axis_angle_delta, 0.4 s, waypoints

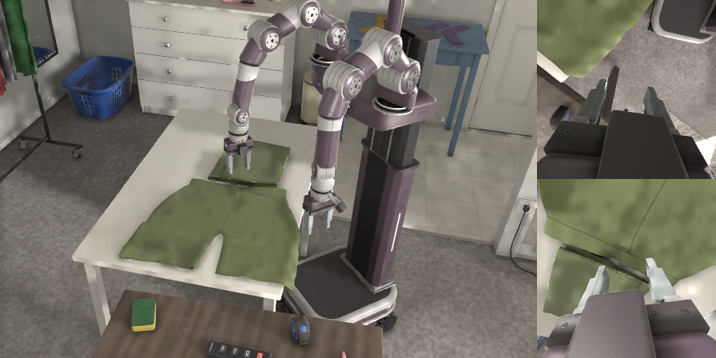R 441 -150 134, 1 1 -100, 100 -1 1, 59. L 362 260 139, 1 1 -100, -100 0 -1, 59. Base. Camera 1152 1308 1264, -40 -70 -59, -88 48 3

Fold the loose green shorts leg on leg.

right position: -0.1 0.4 0.1; rotation: -0.23 -0.79 -0.56 0.8
left position: -0.1 0.4 0.0; rotation: -0.99 -0.16 0.03 0.3
base: -1.0 8.4 -10.1
